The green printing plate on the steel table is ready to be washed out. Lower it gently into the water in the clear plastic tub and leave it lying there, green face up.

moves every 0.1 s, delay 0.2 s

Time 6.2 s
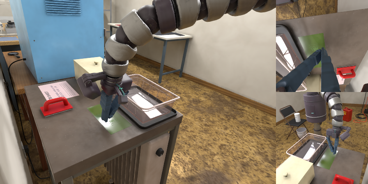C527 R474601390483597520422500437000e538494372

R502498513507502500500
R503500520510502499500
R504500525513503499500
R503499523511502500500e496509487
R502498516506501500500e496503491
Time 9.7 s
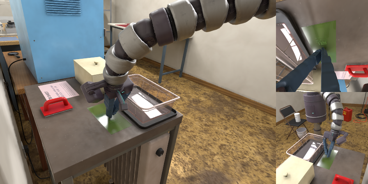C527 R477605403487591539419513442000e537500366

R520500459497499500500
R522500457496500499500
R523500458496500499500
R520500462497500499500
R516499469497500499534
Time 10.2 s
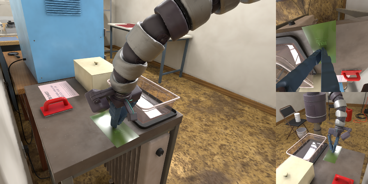C527 R485605383486593534420509441000e538488354

R511495481494500498500
R503489489491499498540
R498485479486499499540
R498487463482499498540
R499492455481498497540
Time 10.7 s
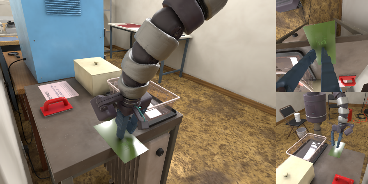C527 R491603370487596523421504439045e540481353

R498497456482498498540
R498500467485498499528
R500502481489498499500
R501501493
hold
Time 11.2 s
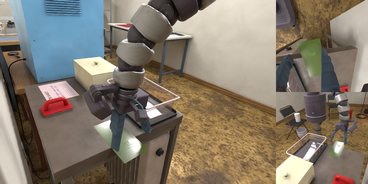C527 R489601350489599495423488438116e539481358

hold
R500498500
R501499500
R501503500
R501507500499499501500
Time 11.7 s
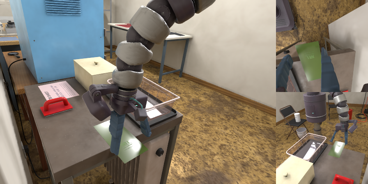C527 R489602349489599492423486438116e539482359

R501511500
R501513501
R503511501
R505508502500500500500
R504503502
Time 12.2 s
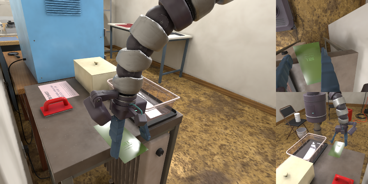C527 R489608350489599491424486437116e539488361

hold
hold
R501498500500500500476
hold
hold
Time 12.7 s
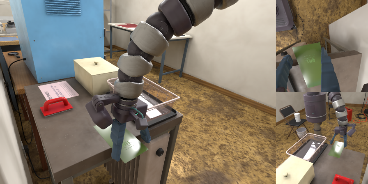C527 R490610350489599491424486437116e539489361

hold
hold
hold
R501498499500500501492
hold
R501498500500500500500
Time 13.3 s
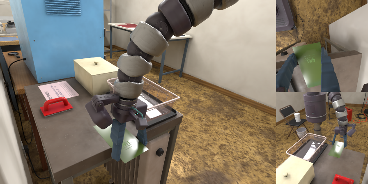C527 R489610350489599491424485437099e539489361

hold
hold
hold
hold
R501498499
hold
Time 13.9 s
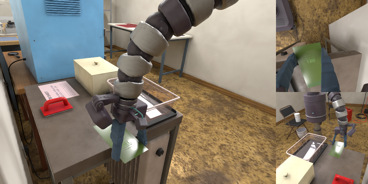C527 R489610350489599490424486437099e539489361

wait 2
R501492500
R501486500
R499479503
R497473505
R493466509
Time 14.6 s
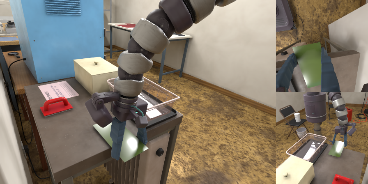C527 R489606350489599490424485437099e539485361

R489462514
R487459518e495477510
R486455521500501500500e498475512
R491456526e500475516
R498460533500501500500
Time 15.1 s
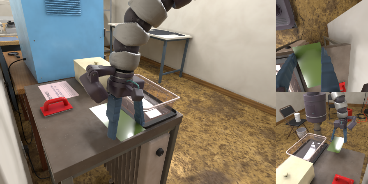C527 R484587357489599490424485437099e539471366

R508471541
R517483545500501499500
R522491545500502499500
R526495545
R528499545501501499500
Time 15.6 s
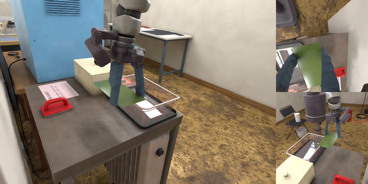C527 R487572378488599490422484439099e544458380

R526498544501501500500
R526498541501502499500
R522499537
R518503530
R515506524
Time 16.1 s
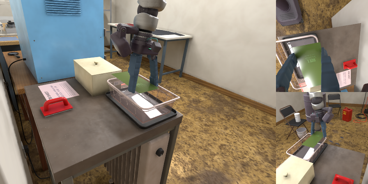C527 R501572401488599491420485442099e552454395

R510508514
R505508506
R503505502
hold
hold
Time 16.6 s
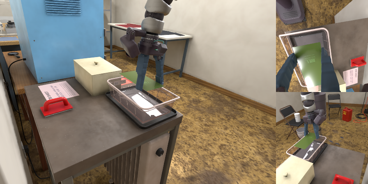C527 R507577410489599491420486442099e554457401

R501497500
R501499500
R502503500499500500500
R502509500
R502516501499500499500
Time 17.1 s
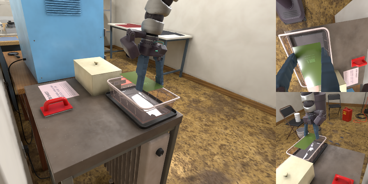C527 R507578410489599491420486442099e554458401

R502521500498500499500
R501523500498500499500
R501522500498500499500
R502520499
R502518499499500500500
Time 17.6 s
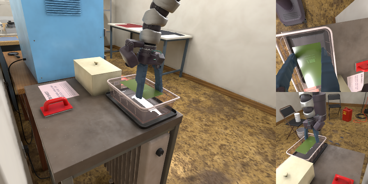C527 R507588410492599487420486442099e552470405

R501514499
R501511500
R502510499
R502509500
R502508500
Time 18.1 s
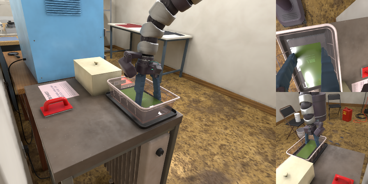C527 R507599410492599485420485442099e551478406

R502507500
R501505500
R501504500
R501504500
R501503500
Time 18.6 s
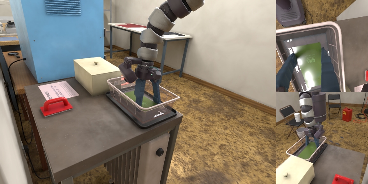C527 R507603410493599485420485442099e551482406

hold
hold
hold
R500499500500500501512
hold
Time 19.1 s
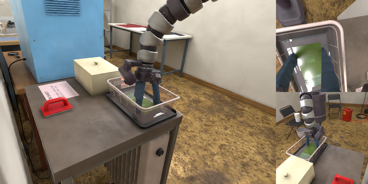C527 R507604410493599486420486442099e551483406

hold
hold
R502493500
R502486500
R501476500
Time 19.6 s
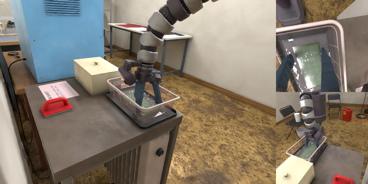C527 R507604410492599486420486442111e551483406

R501465500
R501456500
R500448501
R502445499499500499500
R503444498
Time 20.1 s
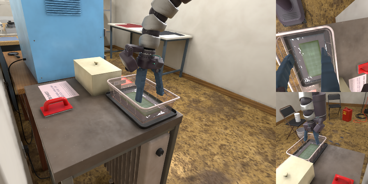C527 R507585410491599487420485442111e553465404

R508450492
R513459484
R518472478
R517484479
R513492486
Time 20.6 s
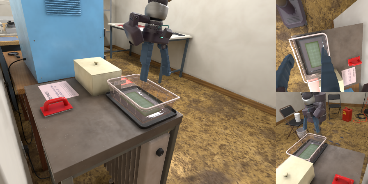C527 R513561403491599487420485442111e558443397

R507496493
R502498498
hold
hold
hold
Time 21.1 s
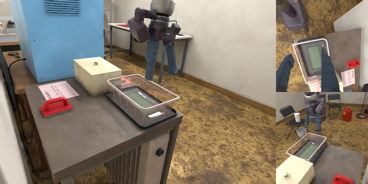C527 R515560400492599486420486442111e559441395

hold
hold
hold
hold
hold
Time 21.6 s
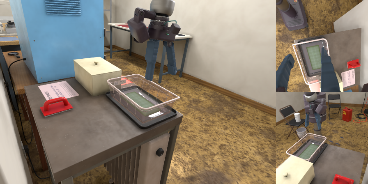C527 R515560400492599486420486442111e559441395

hold
hold
hold
hold
hold
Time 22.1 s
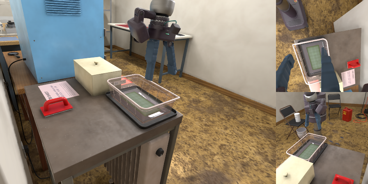C527 R515560400492599486420486442111e559441395

hold
hold
hold
hold
hold
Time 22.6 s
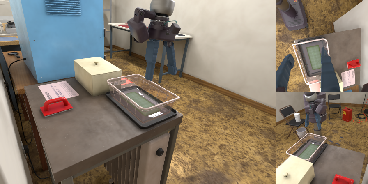C527 R515560400492599486420486442111e559441395

done
